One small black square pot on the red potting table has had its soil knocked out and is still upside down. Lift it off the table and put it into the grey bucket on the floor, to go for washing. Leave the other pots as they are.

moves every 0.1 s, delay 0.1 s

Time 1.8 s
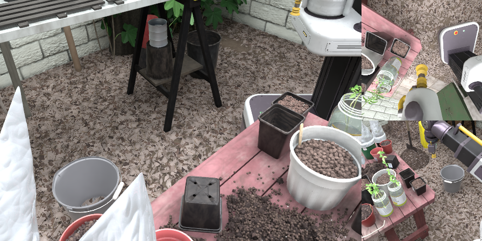C541 R572580446500600500501500600040e584541465

hold
R496501493
R489503482
R480505469
R474506458
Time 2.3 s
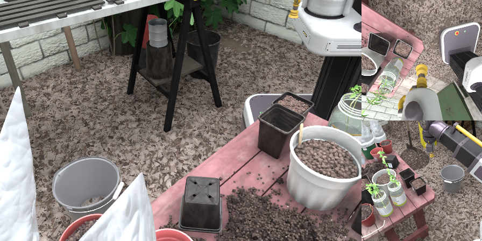C541 R569581441500600500502500600040e582542462

R470507452
R469508450
R469508450
R469508450
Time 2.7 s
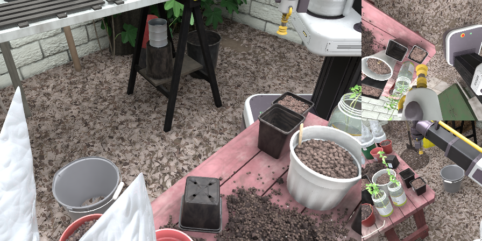C541 R557583423500600500502500600040e571543445

R470508450
R470508451
R469507451
R469508451
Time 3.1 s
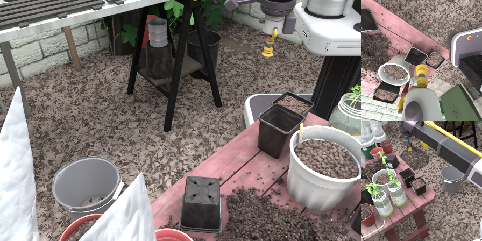C541 R545587402500600500502500600040e559545425

R469507450
R469508450
R469508450
R469508451
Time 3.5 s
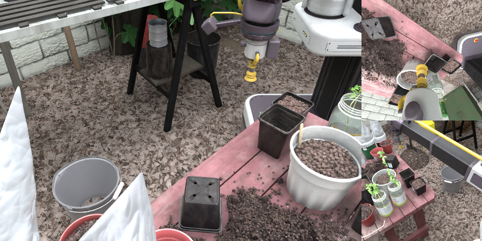C541 R532590383500600500502500600040e547547406

R469508451
R469509450
R471514452
R472520455
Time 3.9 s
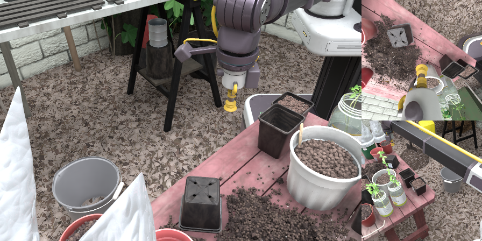C541 R520593363500600500501500600040e534550386

R475531460
R479540467
R486544477
R492542486
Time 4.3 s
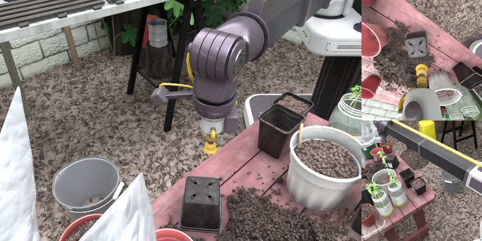C541 R511607348500600500502500600040e524560370

R496533494
R498524498
R500514500
R500506500
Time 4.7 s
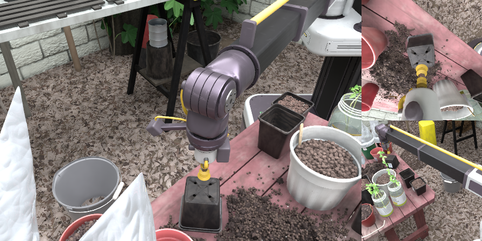C541 R509619345500600500501500600040e522572366

R500501500
hold
hold
R500509500500500500460
R500517500
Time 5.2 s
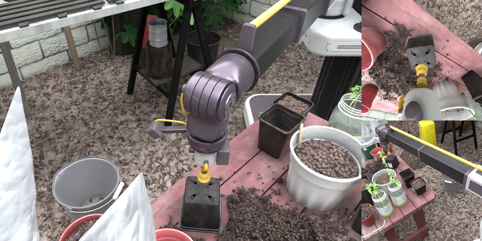C541 R509620345500600500501500600040e522574366

R499522500
R499519501
R500514501
R500509501
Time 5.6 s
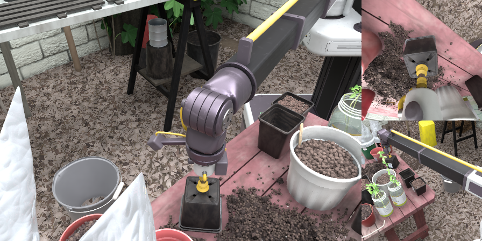C541 R509628345500600500501500600000e522580366

R500504500
hold
hold
hold
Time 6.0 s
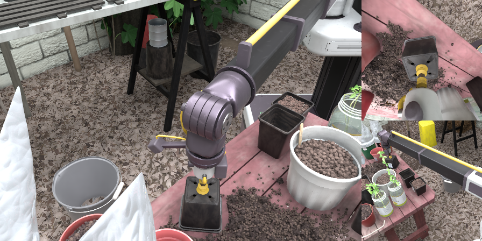C541 R509630345500600500501500600000e522582366

hold
hold
hold
hold
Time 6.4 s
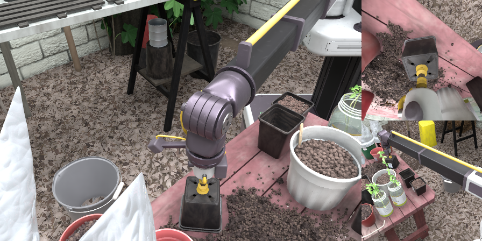C541 R509630345500600500501500600000e522582366

R499492501
R497482504
R490473511500502500500
R482470519500504500500
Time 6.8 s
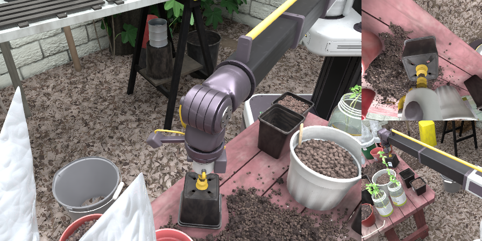C541 R508625346500600500502500600000e522580367

R471476530500506500500
R465483538500508500500
R460493542500509500500
R460500543500509500500
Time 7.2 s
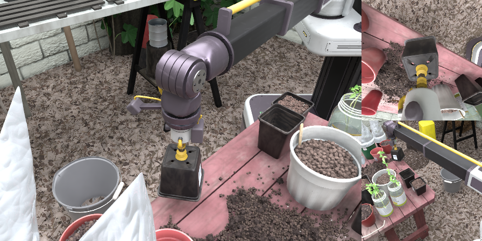C541 R496617359500600500511500599000e513571377

R460508542500509500500
R460511543500509500500
R461514542501509500500
R462516541501509500500
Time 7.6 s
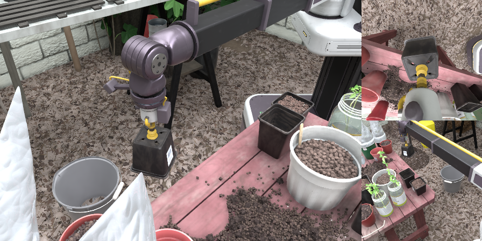C541 R480620376500600500523500597000e498573393

R462519541500509501500
R462522541500509501500
R463524540500509500500
R464524539500509500500
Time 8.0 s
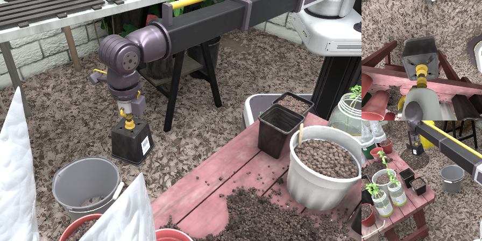C541 R465628392500600500535500594000e485580407

R465525539500509500500
R465527538500508500500
R465530538500508500500
R465530538500509501500
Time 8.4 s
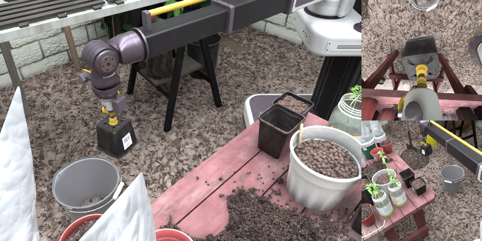C541 R451638407500600500546500589000e472589421

R467532537500509501500
R467533536500509500500
R468534535500509500500
R468535535500509500500
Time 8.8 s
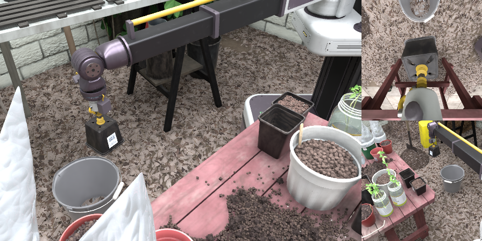C541 R438651422500600500557500582000e460600435

R469536534500509500500
R470538534500509500500
R471539532500509500500
R471541532501509500500
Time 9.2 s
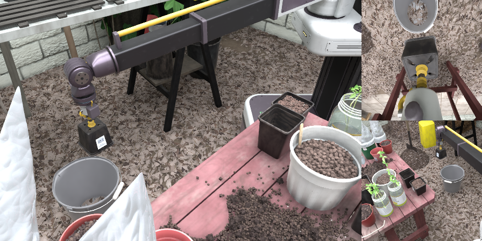C541 R425666436500600500567500575000e448613447

R472542530500509500500
R474543530500509501500
R476545528500509501500
R476547527500509500500
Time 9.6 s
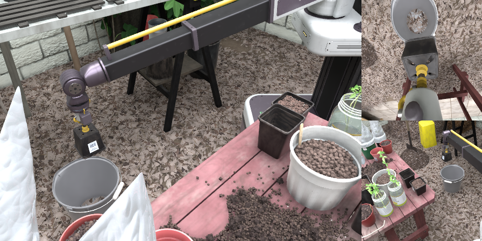C541 R414683448500600500576500566000e438628458

R478548524500509500500
R480551523500509500500
R483552519500507500500
R485553517500505500500
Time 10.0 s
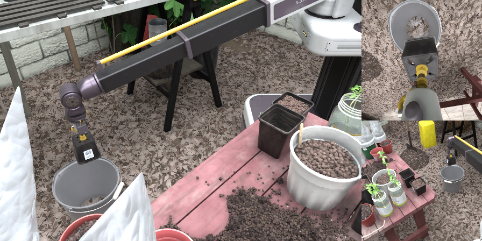C541 R406703458500600500583500556000e429646467

R489549512
R493544509
R496536504
R498527502
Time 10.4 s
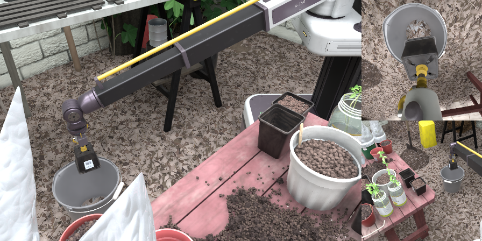C541 R402722462500600500585500553000e424665471

R500515500
hold
R500500500
hold
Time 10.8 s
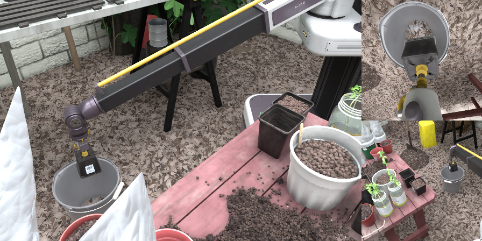C541 R402728462500600500585500553000e424671472

hold
R500500500
R500503500e500503500
R500507500e500507500
R500512500e500512500
R500515500e500516500
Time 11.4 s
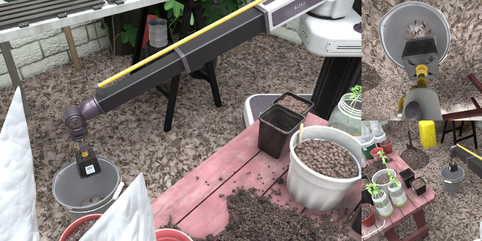C541 R402729463500600500585500553000e424673472

R500519500e500520500
R500523500e500523500
R500526500e500526500
R500530500e500529499
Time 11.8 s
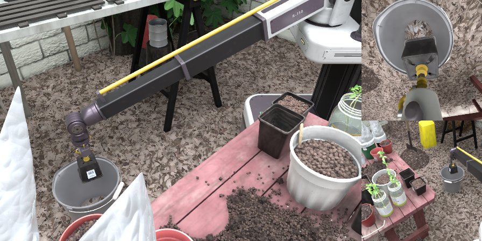C541 R402736463500600500585500553000e424680472

R500529500e499528499
R500526500e500526500
R500523500e500524500
R500525500e500525500
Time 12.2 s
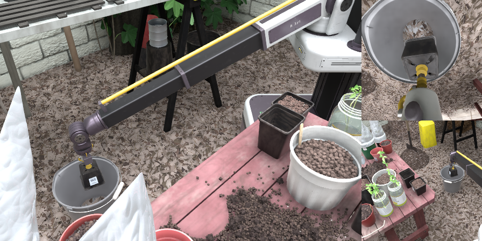C541 R402748463500600500585500553000e423692472

R500524500e500524500
R500523500e500523500
R500520500e500520500
R500520500e500521500
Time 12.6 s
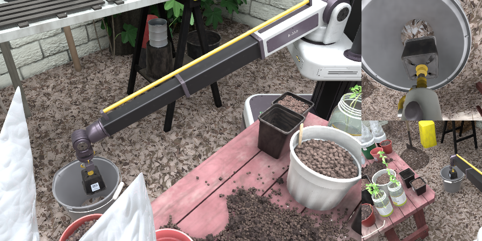C541 R402758463500600500585500553000e424701472

R500523500e500523500
R500524500e500524500
R500523500e500523500
R500522500e500522500
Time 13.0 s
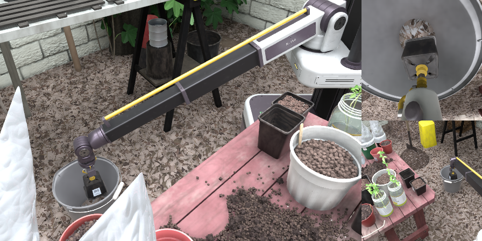C541 R402767463500600500585500553000e424710472

R500521500e500521500
R500521500e500521500
R500521500e500521500
R500520500e500520500
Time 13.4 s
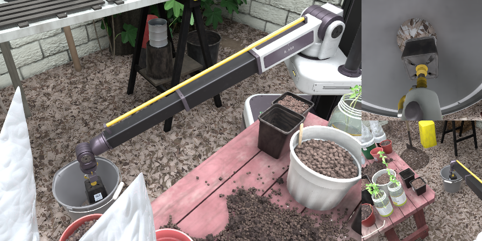C541 R402775463500600500585500553000e424719472

R500518500e499518499
R500521500e500522500
R500523500e500523500
R500524500e500524500
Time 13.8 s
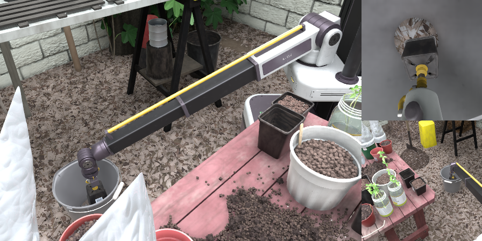C541 R402783463500600500585500553000e424727472

R500522500e500522500
R500520500e500520500
R500518500e500519500
R500521500e500521500
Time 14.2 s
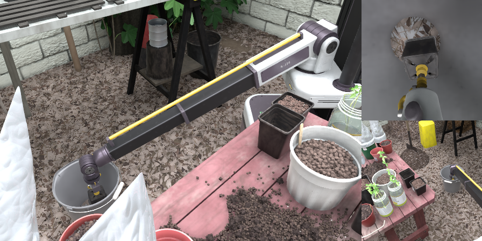C541 R402792463500600500585500553000e424736472

R500523500e500523500
R500524500e500524500
R500523500e500523500
R500520500e500520500
